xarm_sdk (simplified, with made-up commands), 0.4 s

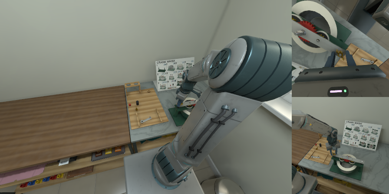R 373 -210 176, 1 0 -100, -58 81 0, 34. Base. Head -14 46. Camera 2 130 696, 68 -17 -72, -25 -97 0
arm.set_servo_cartesian([372.5, -210.3, 176.3, -179.8, 0.5, -144.6])
arm.set_gripper_position(259)
base.move(0.0, 0.0, 0.0)
head.move(-14.2, 45.8)

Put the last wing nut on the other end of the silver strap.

arm.set_servo_cartesian([372.6, -210.4, 184.2, -179.7, 0.5, -144.5])
arm.set_gripper_position(312)
base.move(-0.1, 0.0, 0.0)
